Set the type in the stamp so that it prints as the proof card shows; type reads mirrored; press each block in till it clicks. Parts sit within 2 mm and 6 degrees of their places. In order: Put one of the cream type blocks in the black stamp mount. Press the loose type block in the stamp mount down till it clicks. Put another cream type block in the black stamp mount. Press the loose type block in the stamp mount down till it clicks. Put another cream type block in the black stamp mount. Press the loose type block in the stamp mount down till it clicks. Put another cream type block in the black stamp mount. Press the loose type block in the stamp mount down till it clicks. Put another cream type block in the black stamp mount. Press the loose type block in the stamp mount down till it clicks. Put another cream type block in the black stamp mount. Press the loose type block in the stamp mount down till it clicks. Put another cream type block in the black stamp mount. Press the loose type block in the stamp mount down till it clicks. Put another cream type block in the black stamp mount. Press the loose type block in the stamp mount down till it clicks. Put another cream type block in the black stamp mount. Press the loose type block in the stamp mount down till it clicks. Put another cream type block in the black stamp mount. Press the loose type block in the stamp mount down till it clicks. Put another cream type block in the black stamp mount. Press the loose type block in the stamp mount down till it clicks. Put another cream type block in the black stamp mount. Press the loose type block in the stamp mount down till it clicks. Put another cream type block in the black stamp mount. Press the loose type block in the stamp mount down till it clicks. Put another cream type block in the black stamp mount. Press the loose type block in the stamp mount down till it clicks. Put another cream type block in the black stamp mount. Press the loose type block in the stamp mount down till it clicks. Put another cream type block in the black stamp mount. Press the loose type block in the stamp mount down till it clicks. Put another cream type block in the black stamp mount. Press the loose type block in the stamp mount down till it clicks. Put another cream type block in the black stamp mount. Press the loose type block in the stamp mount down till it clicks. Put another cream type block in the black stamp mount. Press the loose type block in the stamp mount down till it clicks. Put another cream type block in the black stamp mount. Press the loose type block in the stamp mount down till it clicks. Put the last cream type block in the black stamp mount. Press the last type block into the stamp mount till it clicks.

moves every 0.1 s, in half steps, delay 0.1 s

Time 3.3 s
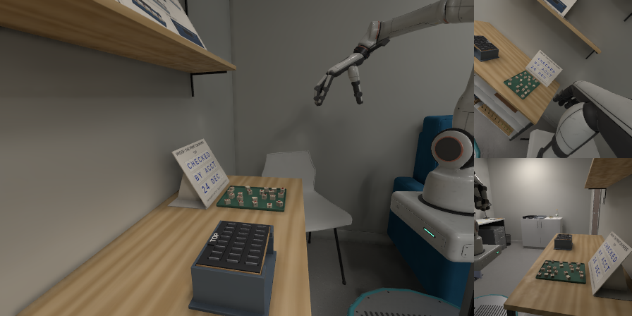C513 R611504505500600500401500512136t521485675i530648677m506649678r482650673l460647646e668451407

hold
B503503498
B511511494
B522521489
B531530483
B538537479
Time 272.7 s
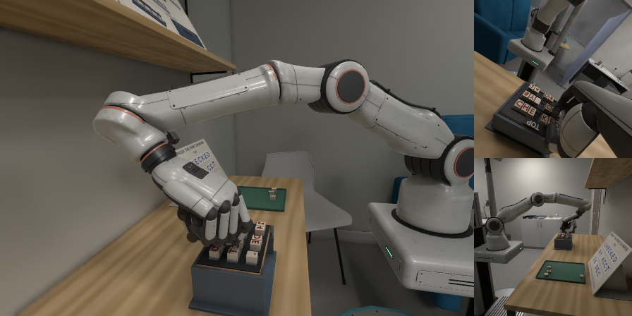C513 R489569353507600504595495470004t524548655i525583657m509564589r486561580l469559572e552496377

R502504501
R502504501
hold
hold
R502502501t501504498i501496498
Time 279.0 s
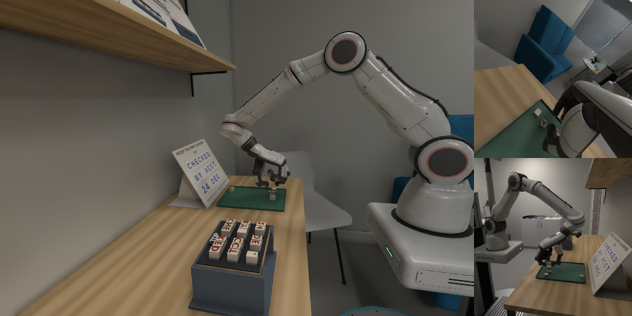C513 R534585471506600500600494504009t524545654i525589657m509562605r486557594l470555585e576473421

hold
hold
R501506504
R500514508
R501520510500502500500
R502518508
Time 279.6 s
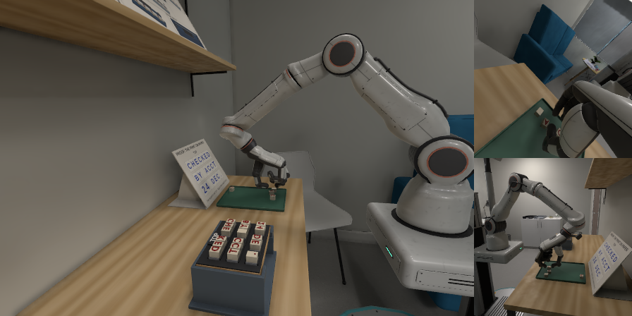C513 R534588472507600500600493503009t524545654i525589657m509562605r486557594l470555585e575474423

R503518503
R502514499
R502510499
R500506500
hold
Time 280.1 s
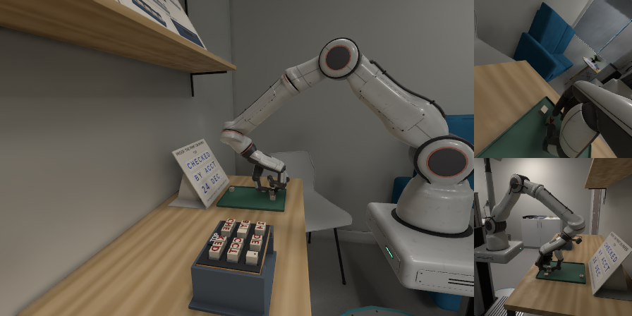C513 R534592473507600500600493503009t524545654i525589657m509562605r486557594l470555585e573476424

hold
Rt500502500i500497500
Rt500504500i501495500
Ri501495500
Rt500503501i501495500
Rt500498500i500499499
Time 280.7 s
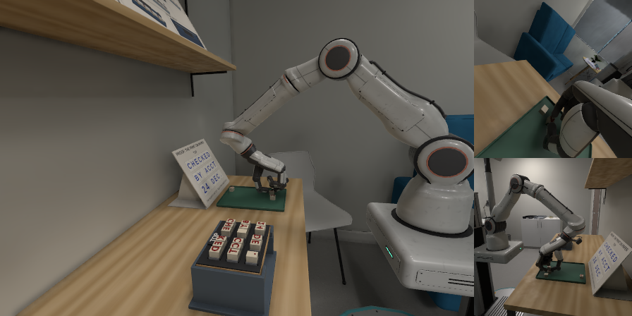C513 R534592473507600500600493503004t524548655i526585657m509562605r486557594l470555585e573476424

Rt500501499i500497498m500500499r500500499l501500499
Rt500502498m500500496r500500496l501501497
Rt500504499i500497499m500500495r500500496l501500496
Ri500497499m500500495r500500496l500500496
Rr500501497l500501497
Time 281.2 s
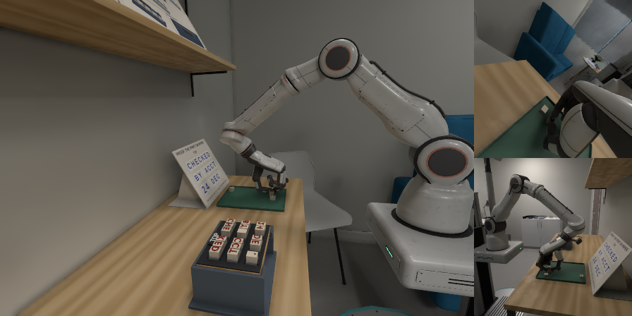C513 R534592473507600500600493503004t524548654i525584656m509562600r486557589l470556581e573476424

Ri501496499m500500498r500501497
Rl500501499
R501492498m500500499
R501482496
R499464490t501504498m500500499l501500499
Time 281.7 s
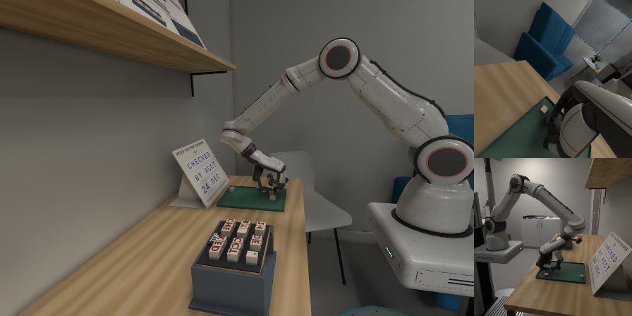C513 R534590472507600500600493503004t524548655i526583657m509562597r486558586l469557579e574475423

R496448478
R487436452502504499500
R480430425502506499500
R473438406500506500500t500505498i500495498m500500499r499501499
R470450396498508499500t501506498m500501498r499501498l500501498
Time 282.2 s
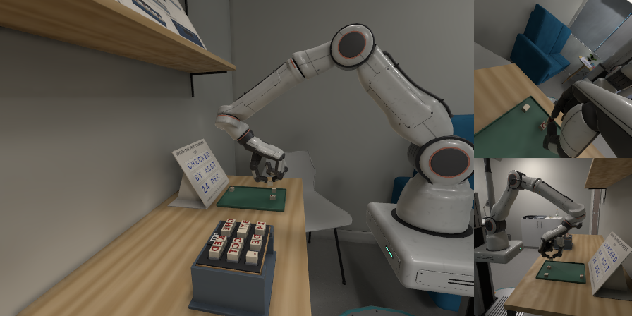C513 R530574457506600501600494500003t524548654i526583657m509562596r486558586l470557578e578468414

R468462389498510499500i501494498m500501497r500501497
R467468385498510499500t501507497i501493497m500501497r500501497l500501498
R469474384498510499500
R468478382498508501500t501509497i502492496m500500497r500501497l500501498
R466482383498508501500
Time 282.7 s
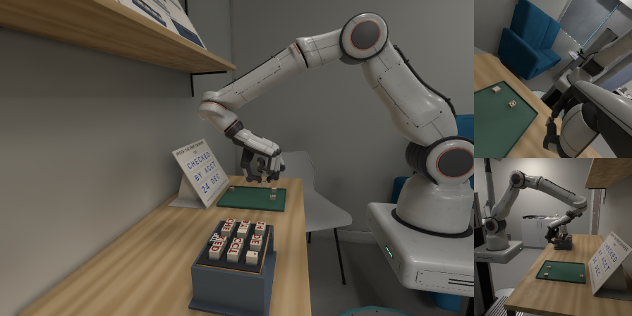C513 R520565426506600501599494492004t525548655i525583657m509563592r486560582l469559575e577467404

R466484383498510501500m500501497r500502498l500501498
R467490385496510501500
R469492384496510501500
R468494382496510501500
R466496383496508501500
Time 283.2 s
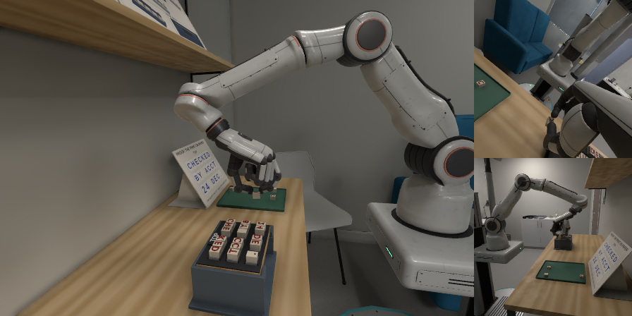C513 R511562394507600500598493483004t525549655i526583657m509564589r486561580l469560573e571471394

R466500383498508501500
R467502385498510501500
R472504398497508503500
R478506417497508503500
R484508440
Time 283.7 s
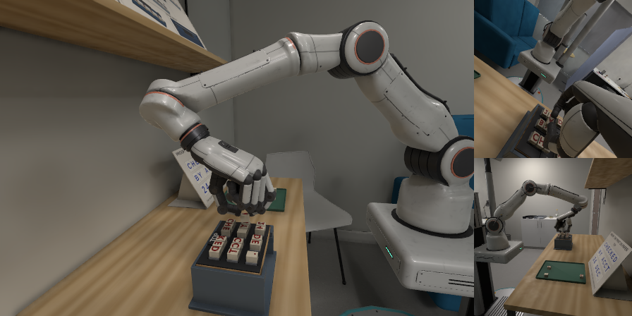C513 R502563366507600500597493476004t525549655i526583657m509564589r486561580l469560573e564479384

R488508462497504503500
R494506479
R498504492
hold
hold
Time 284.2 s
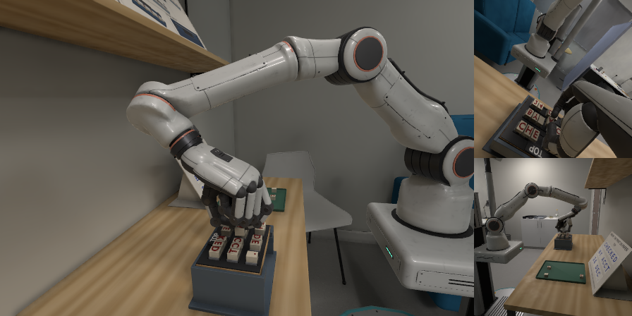C513 R500565360506600499596493474004t525549655i526583657m509564589r486561580l469560573e562481381

R502498501498500501500
hold
hold
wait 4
R503506497520504499500
R504512493539508498500
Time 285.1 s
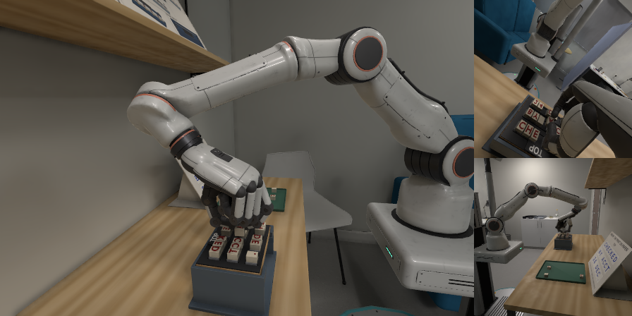C513 R500565360506600500596494474004t525549655i526583657m509564589r486561580l469560573e561482380

R504514491531506500500
R501512498
R501508504
R503508503
hold
